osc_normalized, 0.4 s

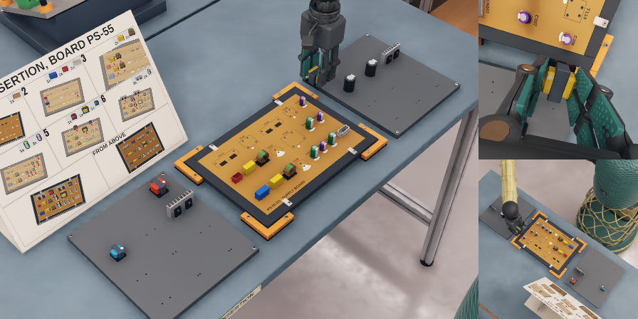R 775 -190 88, 0 0 -100, 100 9 0, 35. Camera -68 724 1102, 53 -44 -72, -63 -77 0

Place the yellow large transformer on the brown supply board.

[-0.312, 0.576, 0.019, 0.000, 0.000, 0.000, 0.54]
